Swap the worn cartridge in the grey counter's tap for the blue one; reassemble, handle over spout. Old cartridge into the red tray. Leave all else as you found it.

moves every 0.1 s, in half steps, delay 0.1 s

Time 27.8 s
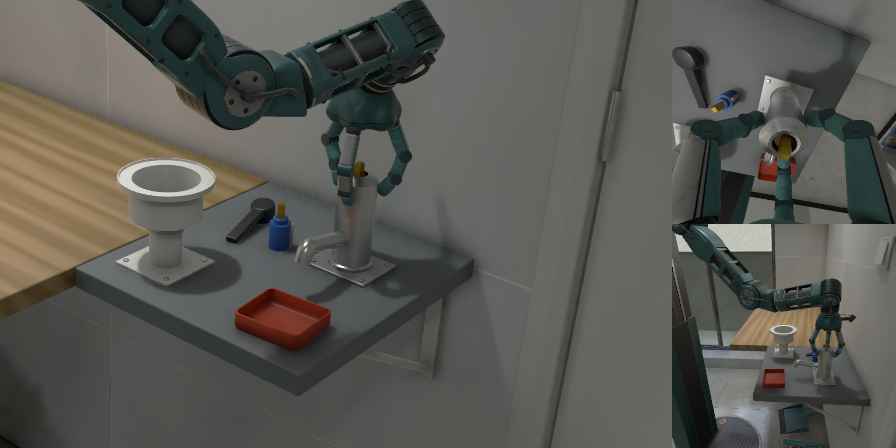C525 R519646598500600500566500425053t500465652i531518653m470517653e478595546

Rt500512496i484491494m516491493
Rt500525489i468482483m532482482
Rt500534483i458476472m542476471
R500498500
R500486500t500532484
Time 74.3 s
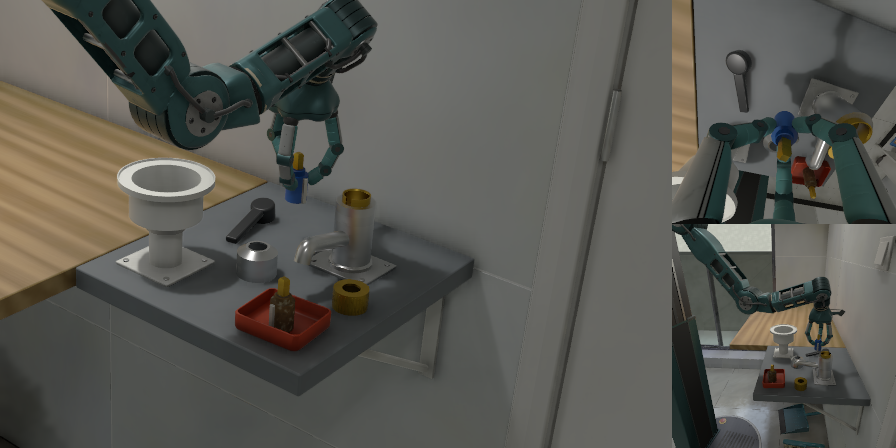C525 R499647607500600500563500422023t500481651i517510651m481511652e465603547

R521476491500536500500
R521478491500536500500
R523478489498536499500
R524478491498536499500
R524480491500536500500
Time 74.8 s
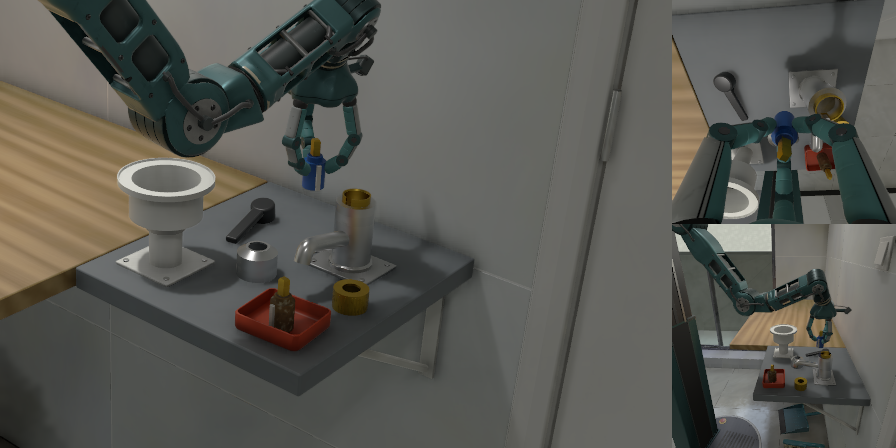C525 R505640604500600500532500405023t500481651i517510651m481511652e465604545

R525482489501536498500
R527486487501536498500
R528486488500536500500
R528488488498536499500
R528490488498536499500
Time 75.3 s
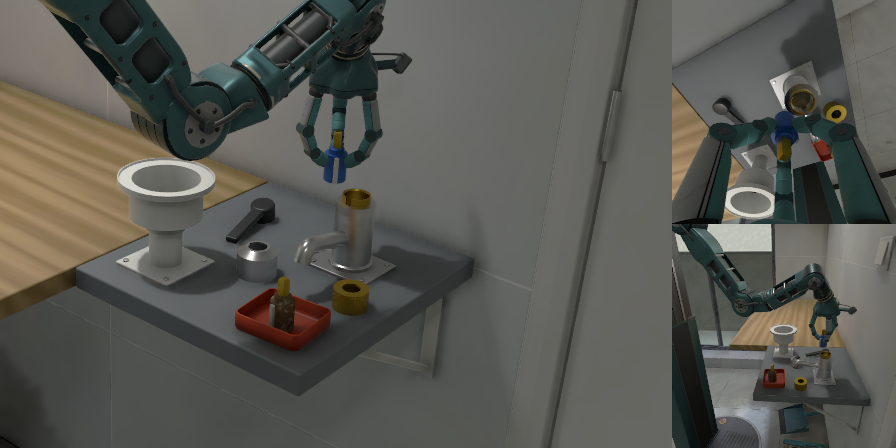C525 R513636601500600500498500400023t500481651i517510651m481511652e466604543

R525494489500536500500
R524496491500536500500
R518500493500536500500
R512504494501536498500
R508506496500534497500
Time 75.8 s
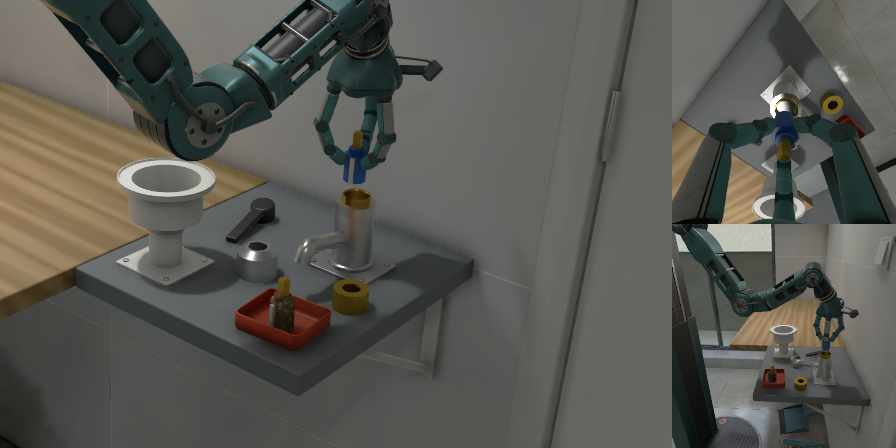C525 R519635598500600500464500407023t500481651i517510651m481511652e467604543

R504508498498532499500
R500510500500524500500
R500510500500516500500
hold
hold
